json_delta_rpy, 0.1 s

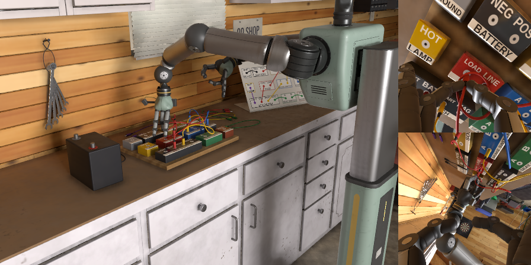R 639 84 278, 16 89 -42, -85 -9 -52, 20, tips 0 -20 129, 23 103 129, 0 18 130, -23 101 131. L 651 329 104, -4 5 -100, 56 -83 -7, 0, tips 0 11 143, 23 -86 142, 0 -7 144, -23 -77 145. Base. Camera -611 1358 658, 67 -66 -33, -70 -71 -2

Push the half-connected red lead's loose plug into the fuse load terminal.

{"right": {"position": {"x": -0.3, "y": -0.3, "z": 0.2}, "grip": 0.17}, "left": {"position": {"x": -0.5, "y": 0.2, "z": -2.4}}}
